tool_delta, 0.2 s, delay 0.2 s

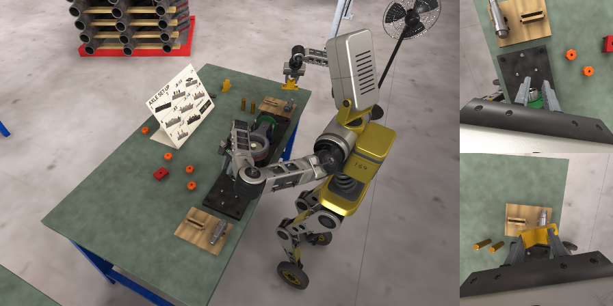R 353 889 1371, 4 96 29, 99 0 -13, 44. L -7 924 755, -24 95 -18, -61 0 79, 24. Base. Camera 1933, 0 74 68, 100 -1 0

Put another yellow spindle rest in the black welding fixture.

R500502498500500500490 L500500500500500500500 B391511378
